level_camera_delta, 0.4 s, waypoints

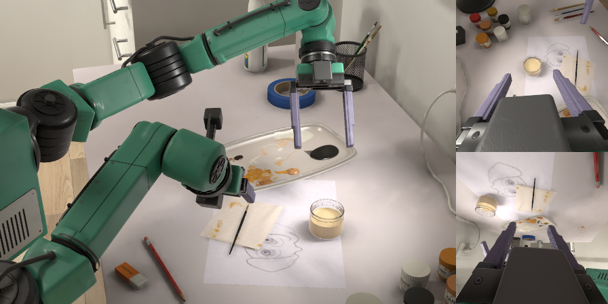R -7 664 937, 18 71 68, -97 0 25, 60. L 160 652 1077, 2 70 -71, -100 0 -4, 80. Camera 791, -1 53 85, 100 1 0

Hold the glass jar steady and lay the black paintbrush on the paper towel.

done
